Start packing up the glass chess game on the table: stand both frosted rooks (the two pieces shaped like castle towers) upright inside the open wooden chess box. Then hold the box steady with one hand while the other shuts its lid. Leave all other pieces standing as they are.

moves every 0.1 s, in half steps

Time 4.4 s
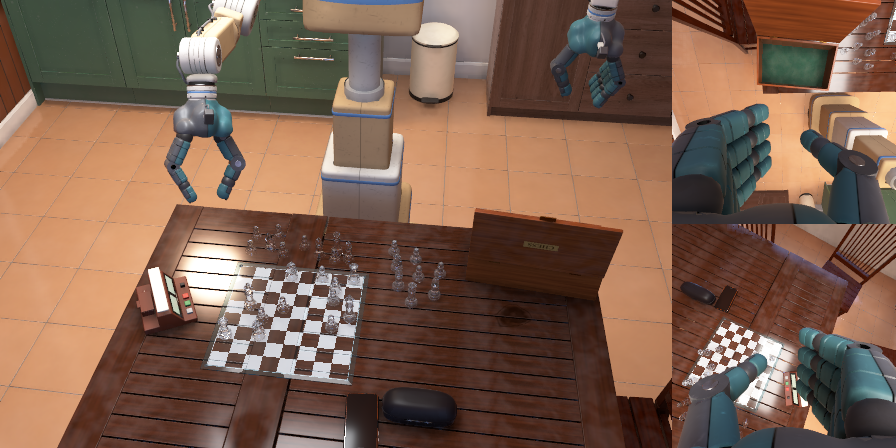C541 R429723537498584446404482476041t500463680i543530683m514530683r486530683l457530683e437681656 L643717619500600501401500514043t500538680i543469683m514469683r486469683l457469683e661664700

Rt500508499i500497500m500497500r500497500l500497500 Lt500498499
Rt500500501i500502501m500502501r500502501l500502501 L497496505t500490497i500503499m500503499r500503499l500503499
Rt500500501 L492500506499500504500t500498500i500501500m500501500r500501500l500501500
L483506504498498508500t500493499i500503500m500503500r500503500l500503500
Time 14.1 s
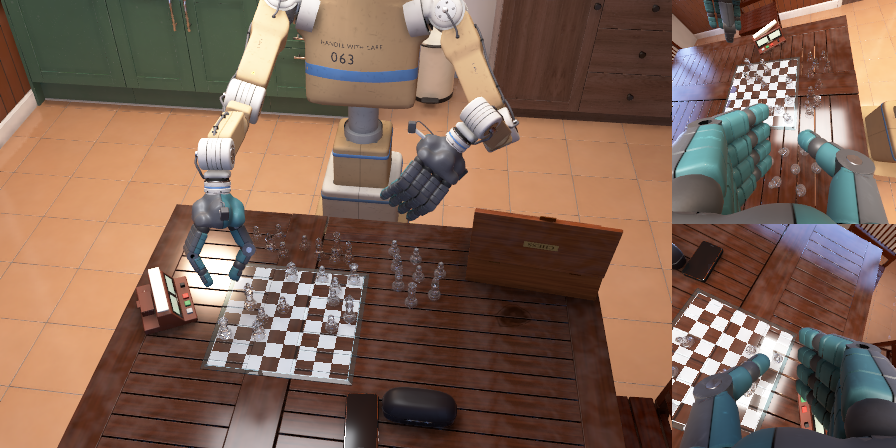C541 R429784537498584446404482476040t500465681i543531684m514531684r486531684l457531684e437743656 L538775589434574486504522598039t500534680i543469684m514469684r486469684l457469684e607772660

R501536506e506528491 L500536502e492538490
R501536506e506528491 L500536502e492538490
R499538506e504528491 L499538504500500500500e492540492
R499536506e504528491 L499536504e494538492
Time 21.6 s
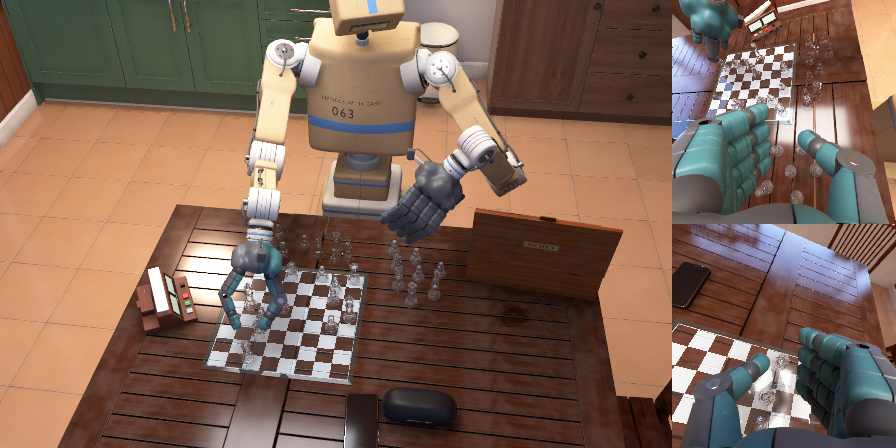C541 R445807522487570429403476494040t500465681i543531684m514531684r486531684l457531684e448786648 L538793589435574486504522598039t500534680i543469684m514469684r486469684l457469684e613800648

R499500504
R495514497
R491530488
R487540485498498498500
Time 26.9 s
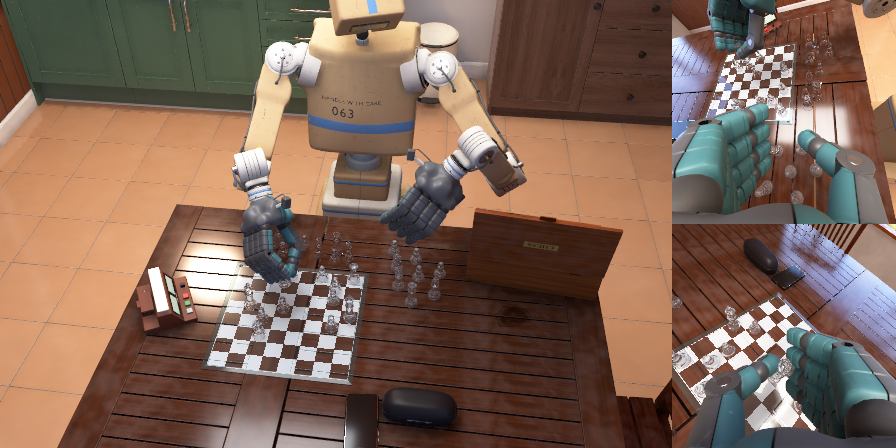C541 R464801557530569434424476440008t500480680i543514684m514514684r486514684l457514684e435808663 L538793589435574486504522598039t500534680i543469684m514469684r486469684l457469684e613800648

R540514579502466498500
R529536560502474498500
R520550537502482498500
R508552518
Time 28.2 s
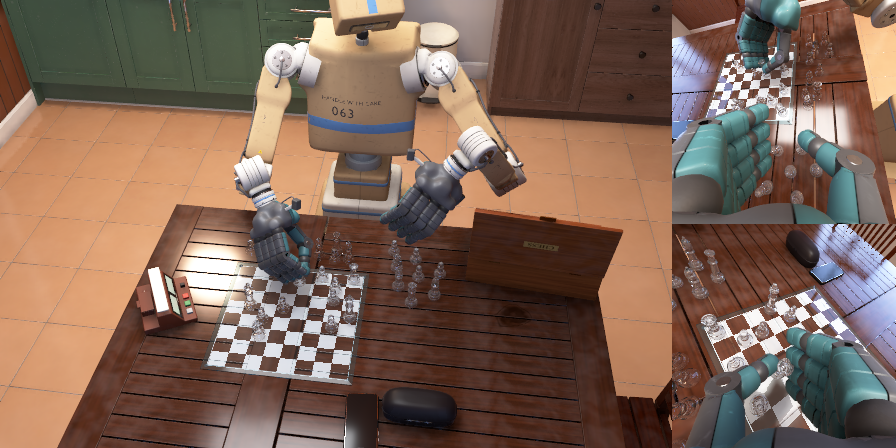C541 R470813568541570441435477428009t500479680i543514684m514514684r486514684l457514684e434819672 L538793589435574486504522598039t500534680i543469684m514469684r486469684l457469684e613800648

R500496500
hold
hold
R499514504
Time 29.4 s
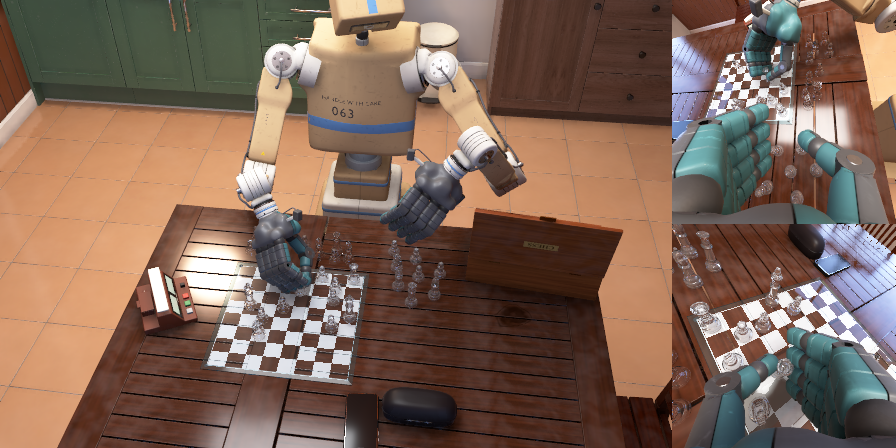C541 R471822568541570441435477428011t500478681i543515684m514515684r486515684l457515684e437823676 L538793589435574486504522598039t500534680i543469684m514469684r486469684l457469684e613800648

Rt500498500i500502500m500502500r500502500l500502500
Rt500497500i500503500m500503500r500503500l500503500
Rt500494500i500507500m500507500r500508500l500507500
Rt500490500i500512500m500512500r500512500l500512500
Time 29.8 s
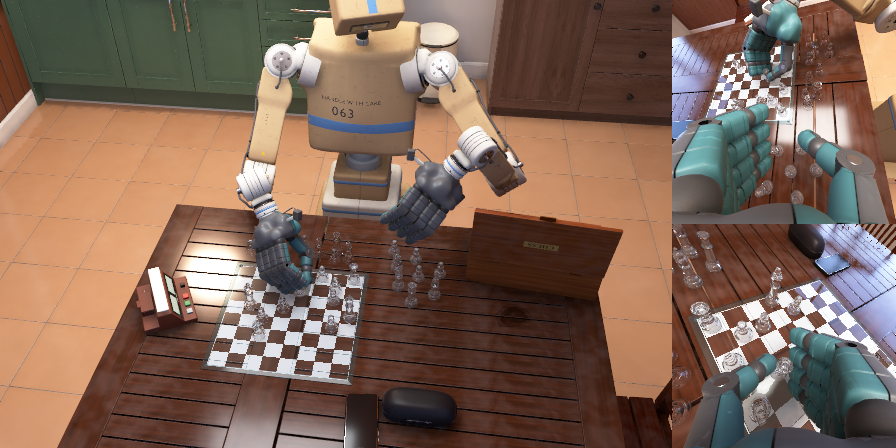C541 R471822568541570441435477428019t500475681i543519684m514519684r486519684l457519684e437823676 L538793589435574486504522598039t500534680i543469684m514469684r486469684l457469684e613800648

hold
Rt500495500
Rt500499500
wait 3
R498474502 L494498501499500504500
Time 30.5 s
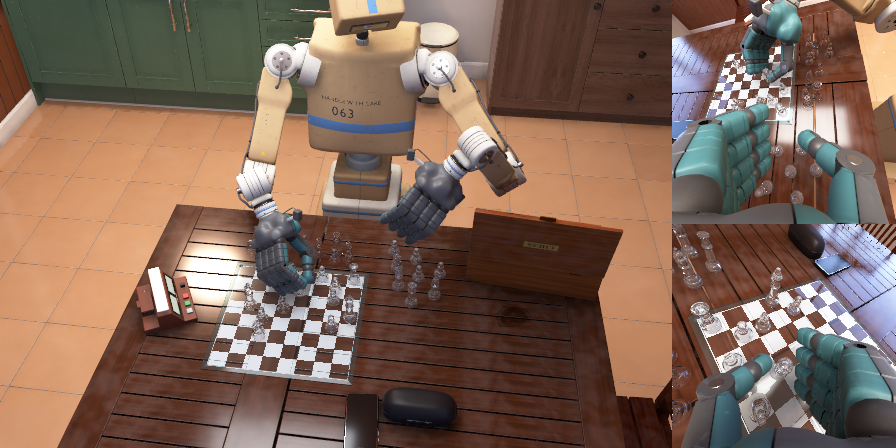C541 R471822568541570441435477428033t500469681i543528684m514528684r486528684l457528684e437823676 L538793589435574486504522598039t500534680i543469684m514469684r486469684l457469684e613801648

R498450502 L488502499498500508500
R500426502 L478508497497500512500
R496416507 L466514496497500514500
R485408521502502498500 L452520493
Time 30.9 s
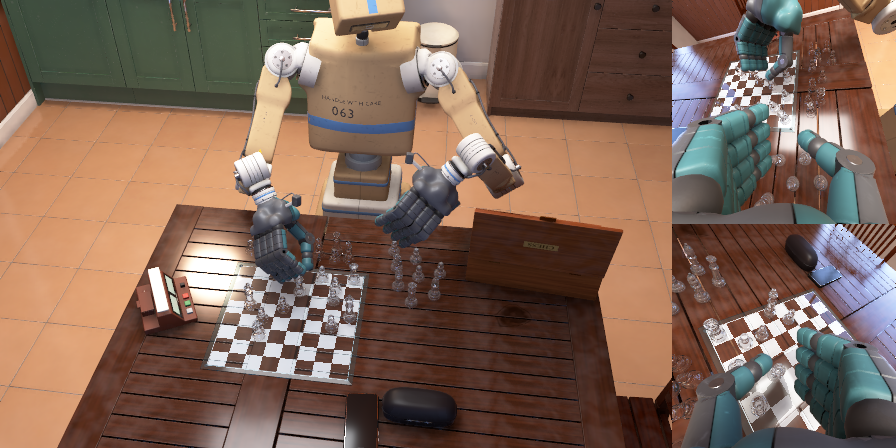C541 R471808568541569441435477428033t500469681i543528684m514528684r486528684l457528684e434816670 L533796588429569485503523597039t500534680i543469684m514469684r486469684l457469684e611805650

R472412541507506497500 L445522490
R457430562512510494500 L439522488499500494500
R447452580516512493500 L439522490501500488500
R441464587518512492500 L439522490504500482500
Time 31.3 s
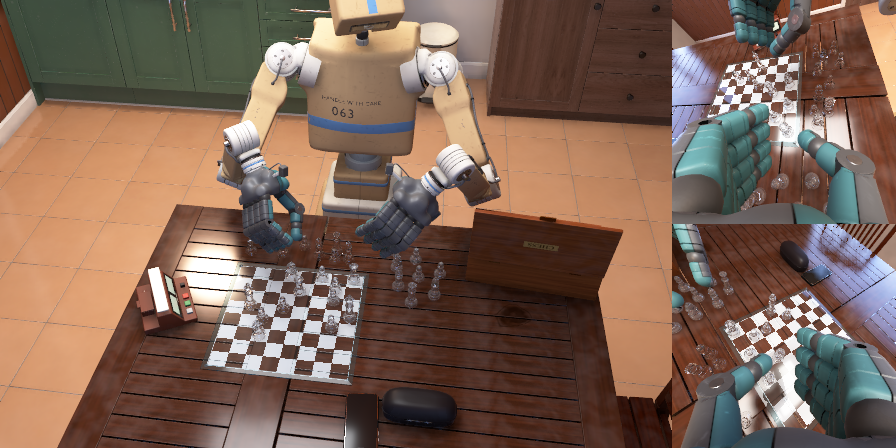C541 R462794581539573443429484432033t500469681i543528684m514528684r486528684l457528684e420809669 L521802585431571486504523597039t500534680i543469684m514469684r486469684l457469684e594810647

R441466587518514492500 L443520491504500480500
R444468586516514493500 L450516493502500482500
R449470581516512493500 L463514494502498484500
R461474565513508495500 L474508496501498488500
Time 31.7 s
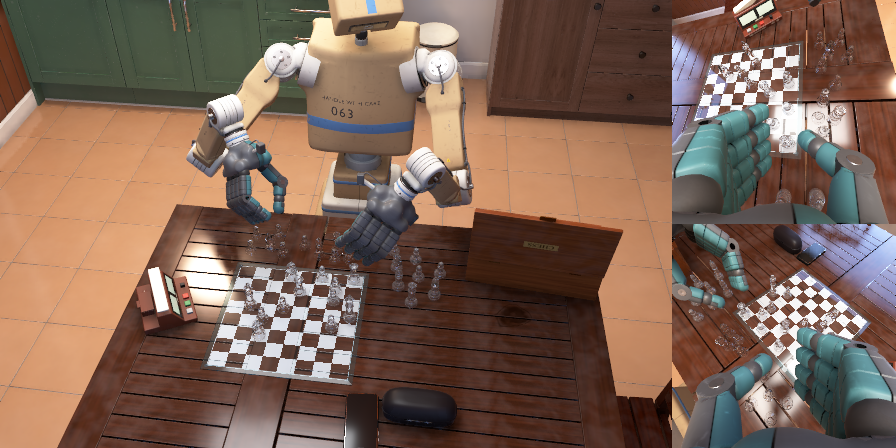C541 R450787599537577447421496439033t500469681i543528684m514528684r486528684l457528684e400800678 L510807582441580488506519598039t500534680i543469684m514469684r486469684l457469684e576809643

R474482543511504496500 L484504498500500492500
R489490522507502497500
hold
L504496501
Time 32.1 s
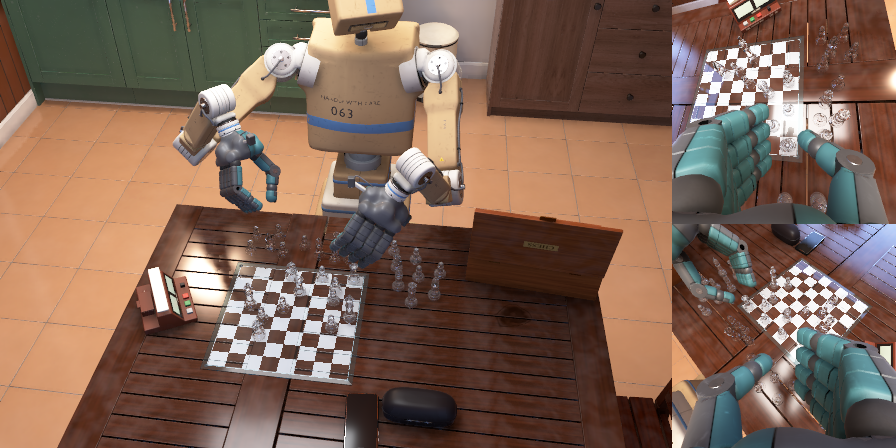C541 R446785605537579450420500441033t500469681i543528684m514528684r486528684l457528684e393795683 L508808582444582489507519598039t500534680i543469684m514469684r486469684l457469684e572809643

hold
hold
hold
L504496501
L506496501
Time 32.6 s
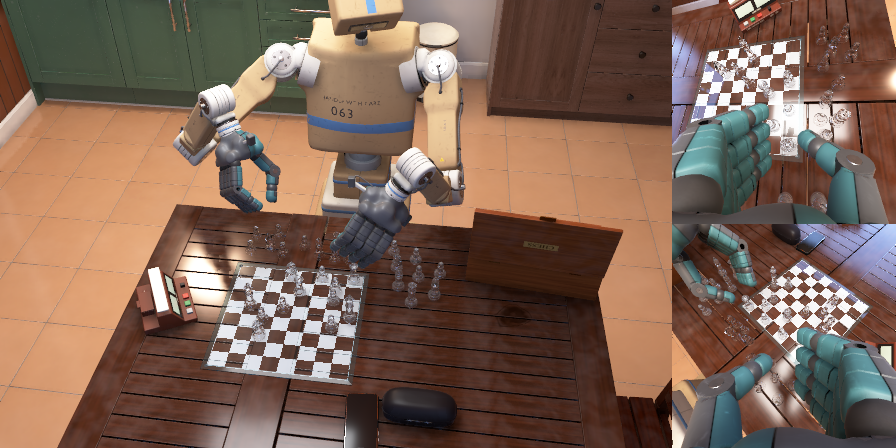C541 R447785604537579451420500440033t500469681i543528684m514528684r486528684l457528684e393795683 L508808582444582488507519598039t500534680i543469684m514469684r486469684l457469684e572809643

R503496503
hold
hold
hold
L502516498
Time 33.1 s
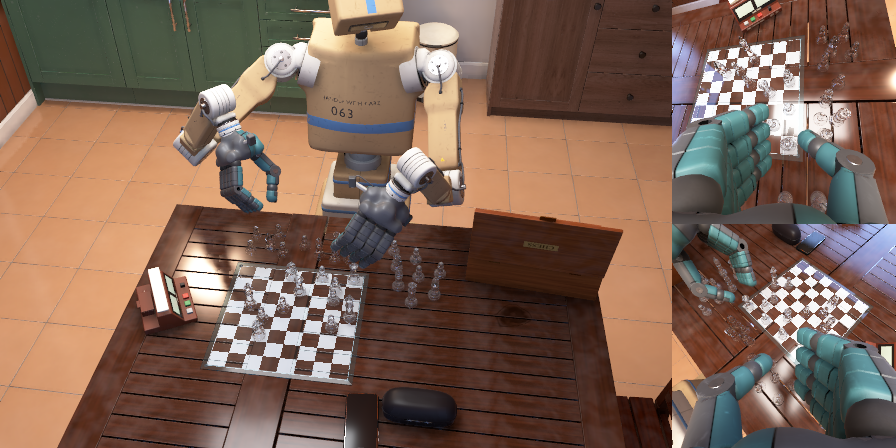C541 R447785604537579451420500440033t500469681i543528684m514528684r486528684l457528684e393795683 L508808581444582488507519598039t500534680i543469684m514469684r486469684l457469684e572809643

L503536495500498500500
L506548493
L506548493500498500500
L505542497
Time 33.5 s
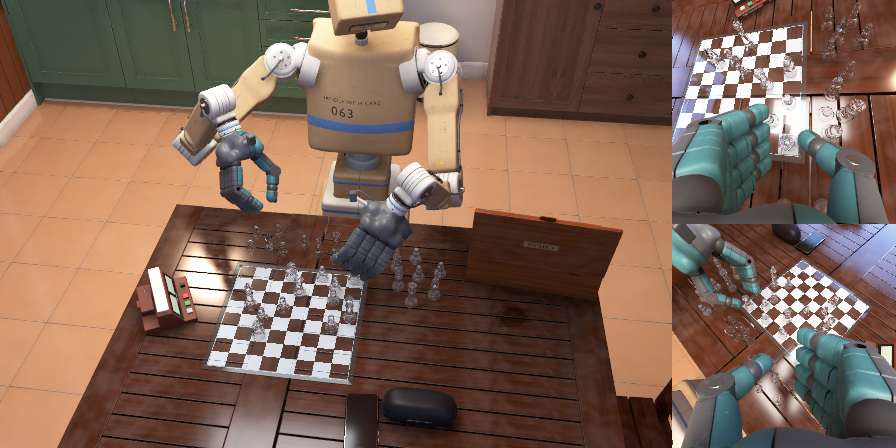C541 R447785604537579451420500440033t500469681i543528684m514528684r486528684l457528684e393795683 L509819580444582488506518598039t500534680i543469684m514469684r486469684l457469684e572813646

L502530498
L502522500
L502520502
L503512503
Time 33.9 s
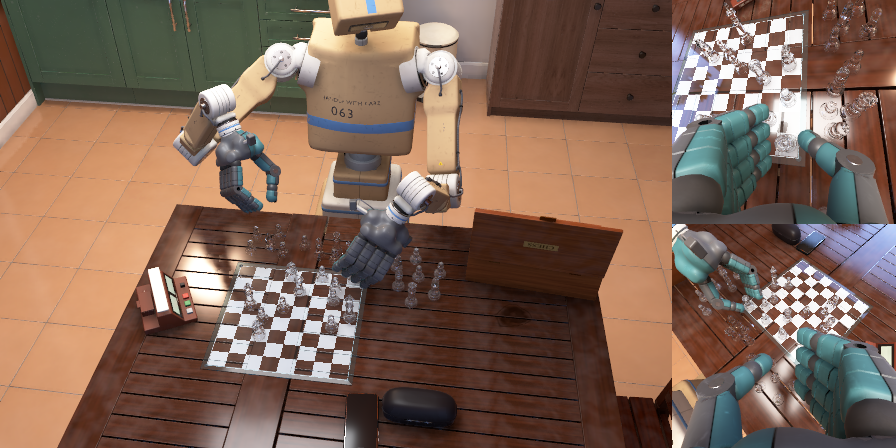C541 R447785604537579451420500440033t500469681i543528684m514528684r486528684l457528684e393795683 L509824580444582488506518598039t500534680i543469684m514469684r486469684l457469684e572817649

hold
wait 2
Lt500495500i500505500m500505500r500505500l500505500
hold
Li500506500m500506500r500506500l500506500
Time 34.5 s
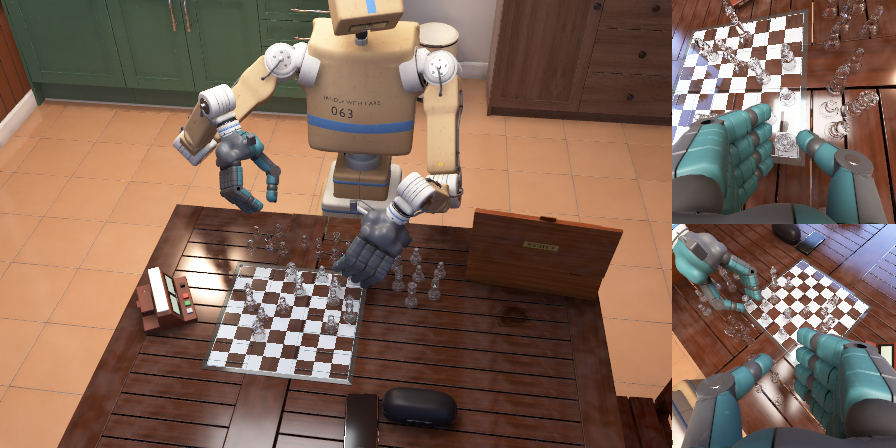C541 R447785604537579451420500440033t500469681i543528684m514528684r486528684l457528684e393795683 L509824580444582488506519598032t500531680i543473684m514473684r486473684l457473684e572817650

Lt500495500i500505500m500505500r500505500l500505500
Lt500495500i500505500m500505500r500505500l500505500
Li500505500m500505500r500505500l500505500
Lt500495500i500505500m500505500r500505500l500505500
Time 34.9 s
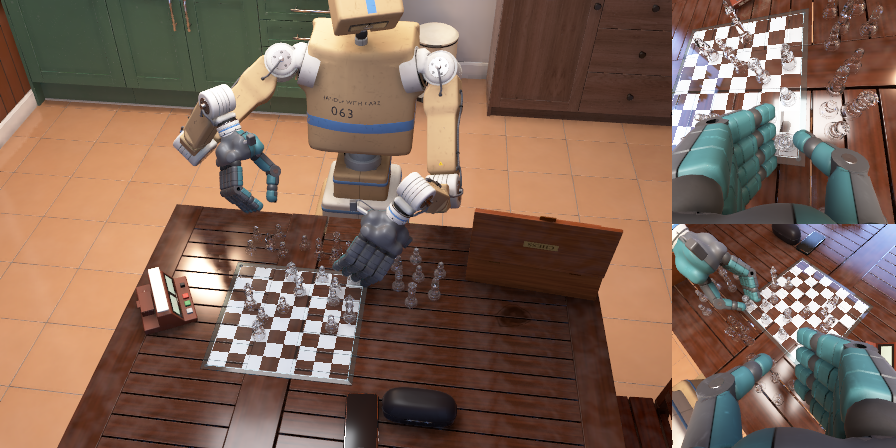C541 R447785604537579451420500440033t500469681i543528684m514528684r486528684l457528684e393795683 L509824580444582488506519598022t500527680i543478684m514478684r486478684l457478684e572817650

Lt500496500i500505500m500505500r500505500l500505500
Lt500496500i500505500m500505500r500505500l500505500
Lt500496500i500505500m500505500r500505500l500505500
Lt500496500i500505500m500505500r500505500l500505500
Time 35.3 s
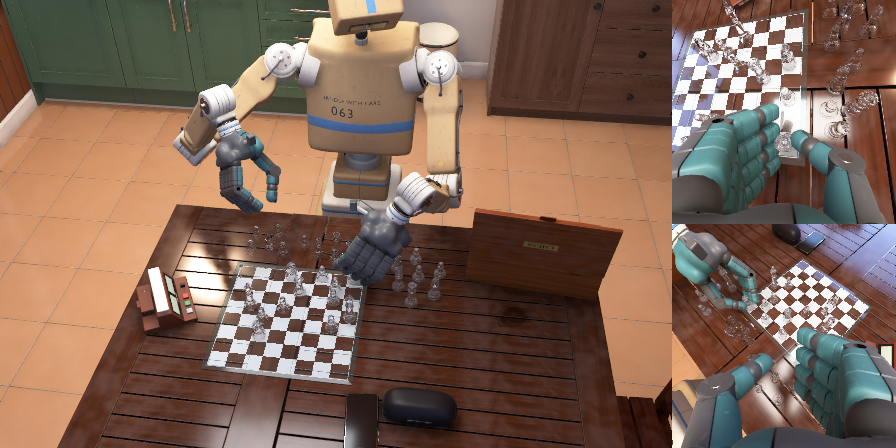C541 R447785604537579451420500440033t500469681i543528684m514528684r486528684l457528684e393795683 L509824580444582488506519598013t500523680i543484684m514484684r486484684l457484684e572817650

Lt500496500i500505500m500505500r500505500l500505500
Lt500501500i500506500m500506500r500500499l500506500
Li500506500m500501500r500499500l500506500
Li500506499l500506499
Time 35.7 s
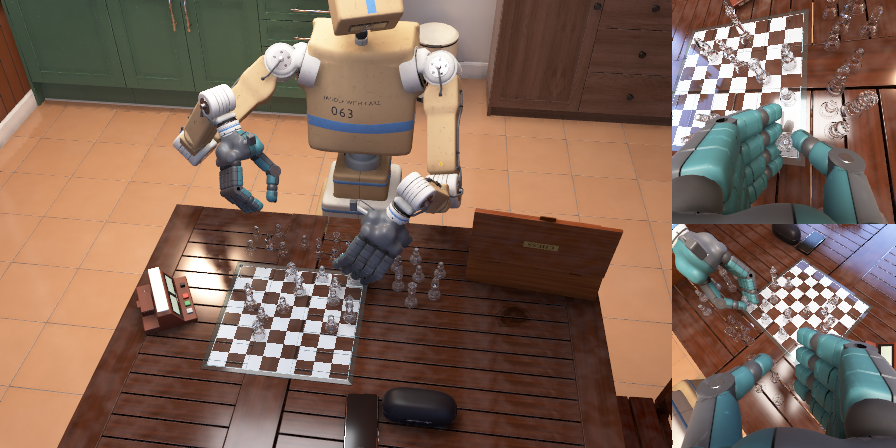C541 R447785604537579451420500440033t500469681i543528684m514528684r486528684l457528684e393795683 L509824580444582488506519598011t500524681i543487684m514487684r486487684l457487684e572817649

Lt500496499i500502499m500501499r500501499l500502499
Lt500492498i500503499m500502499r500502499l500503499
Lt500489496i500504498m500503498r500503498l500504498
Lt500489496
Lm500504498r500504498
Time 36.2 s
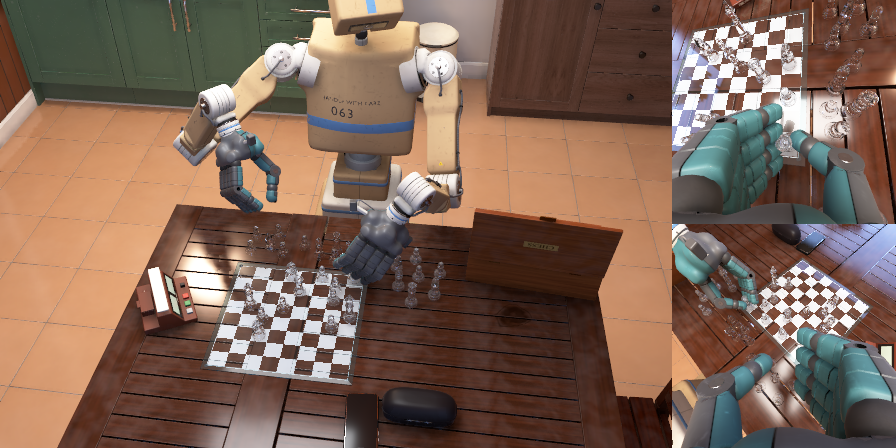C541 R447785604537579451420500440033t500469681i543528684m514528684r486528684l457528684e393795683 L509824580444582488506519598008t500522680i543487683m514487683r486487684l457487683e572817649

hold
hold
L502472502
L503446503500498502500
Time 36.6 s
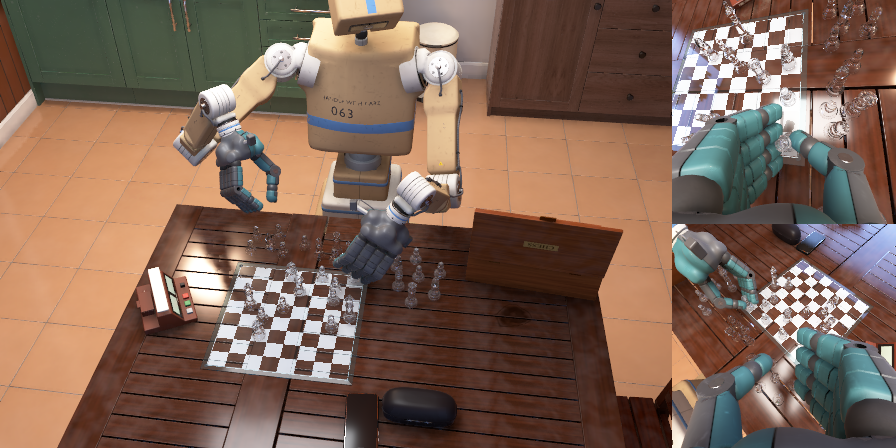C541 R447785604537579451420500440033t500469681i543528684m514528684r486528684l457528684e393795683 L509823580444582488506518598008t500521680i543487683m514487683r486487683l457487683e572816649

L517422508498492502500
L532412513497486503500
L553420520496478507500
L569438528496470509500
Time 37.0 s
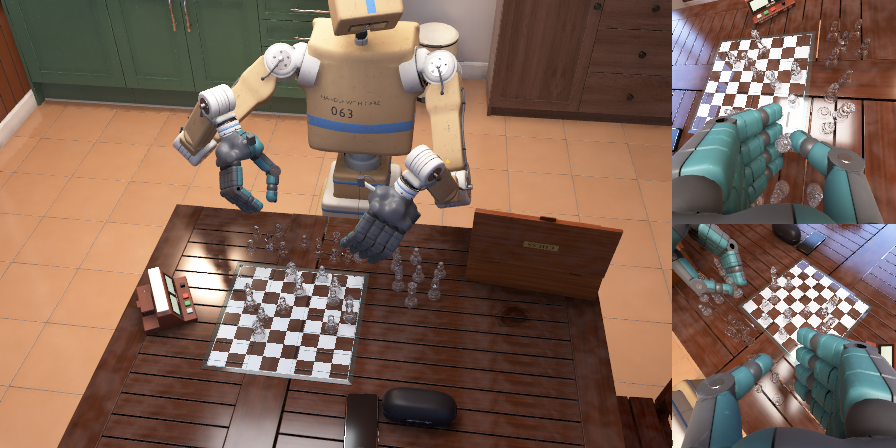C541 R447785604537579451420500440033t500469681i543528684m514528684r486528684l457528684e393795683 L516806582444580480495521598008t500521680i543487683m514487683r486487683l457487683e580811645

L577456530493466511500
L577460530493466511500
L577464530495468511500
L578464528496466509500
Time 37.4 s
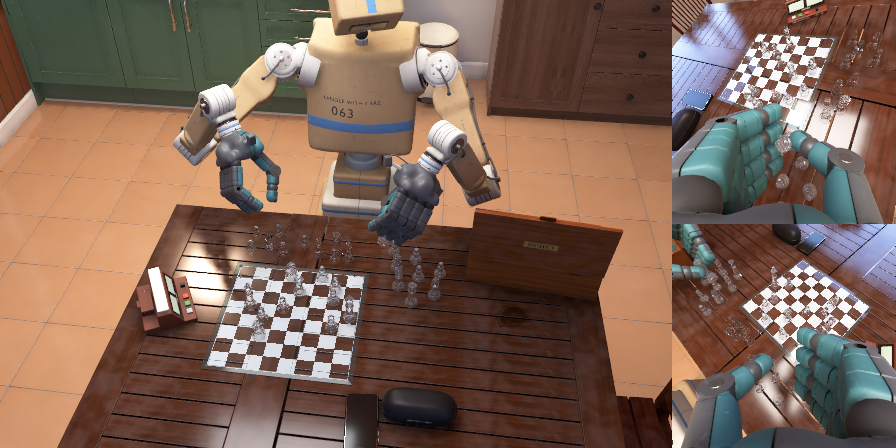C541 R447785605537579451420500440033t500469681i543528684m514528684r486528684l457528684e393795683 L532797588446575461468525592008t500521680i543487683m514487683r486487683l457487683e601812650

L578468526496466509500
L577472524496466507500
L580478520498466508500
L579480514499464506500
